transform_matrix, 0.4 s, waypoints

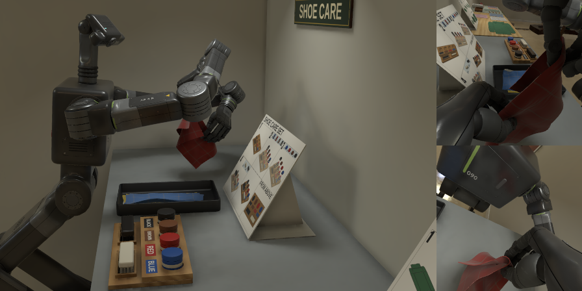R 366 66 279, 3 16 -99, -93 36 3, 0, tips 15 39 124, 21 54 126, 4 55 126, -12 49 122, -28 50 109. L 423 86 162, -67 -6 -74, -13 99 4, 0, tips 16 -43 123, 22 -57 125, 4 -55 124, -13 -52 122, -28 -54 109. Base. Camera 244 -1722 602, 12 96 -25, 99 -13 0
right matrix: -0.358 -0.933 0.029 0.366 -0.920 0.358 0.162 0.066 -0.161 0.031 -0.986 0.279; gripper: 0.000; thumb: 0.015 0.039 0.124; index: 0.021 0.054 0.126; middle: 0.004 0.055 0.126; ring: -0.012 0.049 0.122; little: -0.028 0.050 0.109
left matrix: -0.731 -0.127 -0.670 0.423 -0.120 0.991 -0.056 0.086 0.671 0.039 -0.740 0.162; gripper: 0.000; thumb: 0.016 -0.043 0.123; index: 0.022 -0.057 0.125; middle: 0.004 -0.055 0.124; ring: -0.013 -0.052 0.122; little: -0.028 -0.054 0.109
base: 0.000 0.000 0.000

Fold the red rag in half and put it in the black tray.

right matrix: -0.511 -0.859 0.031 0.353 -0.849 0.510 0.141 0.069 -0.137 0.046 -0.990 0.268; thumb: 0.015 0.041 0.124; index: 0.021 0.052 0.126; little: -0.028 0.051 0.109
left matrix: -0.804 -0.134 -0.579 0.428 -0.130 0.990 -0.049 0.093 0.580 0.036 -0.814 0.164; thumb: 0.016 -0.046 0.122; index: 0.021 -0.052 0.123; middle: 0.004 -0.054 0.124; little: -0.028 -0.053 0.109
